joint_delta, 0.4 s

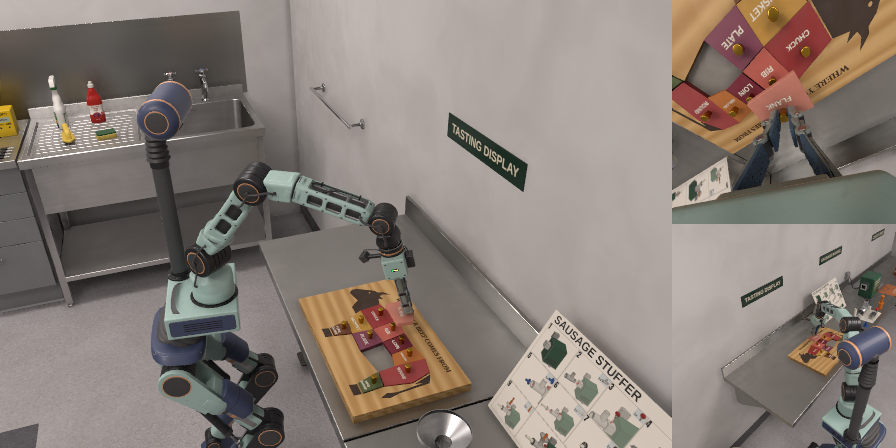R joints 45 31 19 77 -6 61 -13, 566 -310 120, 24 -5 -97, 24 97 1, 15. Torso joints 266. Base. Camera 155 -1556 1142, 15 85 -50, 98 -19 -2

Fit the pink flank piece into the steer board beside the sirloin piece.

R569499513504522509383493 B500500500
